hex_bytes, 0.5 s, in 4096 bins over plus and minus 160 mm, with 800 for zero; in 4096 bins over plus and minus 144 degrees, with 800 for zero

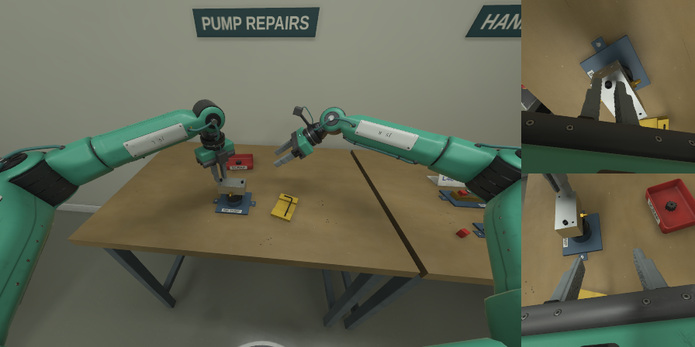R 62 337 520, -75 65 7, 9 0 100, 64. L -137 374 458, 0 100 1, 73 -1 69, 17. Camera 1322, 0 62 79, 100 0 0

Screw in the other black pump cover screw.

8008008008008008006BC802804866802803686D7E
